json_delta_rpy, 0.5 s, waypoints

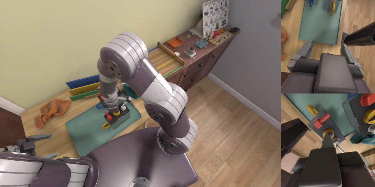R 334 7 1089, 1 1 -100, 98 -17 1, 0. L 247 338 1129, 17 -59 -79, -96 -27 -1, 94. Base. Camera 5 -22 1754, 49 -19 -85, -36 -93 0

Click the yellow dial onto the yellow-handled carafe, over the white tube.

{"right": {"position": {"x": -0.6, "y": 0.2, "z": -23.7}, "rotation": {"roll": 0.1, "pitch": 0.0, "yaw": 0.0}}, "left": {"position": {"x": -1.0, "y": -0.3, "z": 0.4}}, "base": {"forward": 0.1, "left": 0.1, "turn_left": 0.0}}
